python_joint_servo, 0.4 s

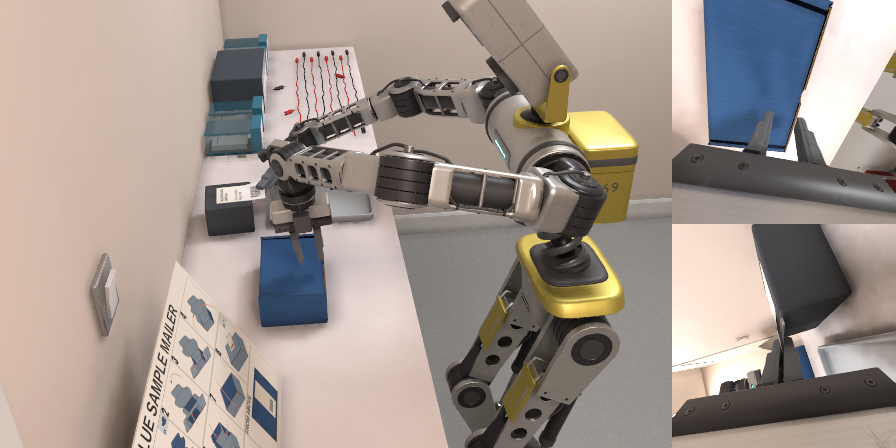R joints 68 56 -90 52 0 59 -19, 594 -320 959, 52 83 -21, -11 -17 -98, 3. L joints 108 10 -116 71 -60 79 -36, 489 35 992, -11 0 -99, -99 0 11, 30. Torso joints 426. Base. Camera 485 1296 1823, -3 -85 -52, -100 6 -4
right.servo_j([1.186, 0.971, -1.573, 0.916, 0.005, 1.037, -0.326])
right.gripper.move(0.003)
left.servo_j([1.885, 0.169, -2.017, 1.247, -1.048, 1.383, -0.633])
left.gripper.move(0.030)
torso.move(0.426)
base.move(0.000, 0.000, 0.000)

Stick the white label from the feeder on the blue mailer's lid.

right.servo_j([1.192, 0.976, -1.574, 0.924, 0.001, 1.034, -0.320])
right.gripper.move(0.000)
left.servo_j([1.891, 0.183, -2.017, 1.257, -1.065, 1.382, -0.666])
left.gripper.move(0.000)
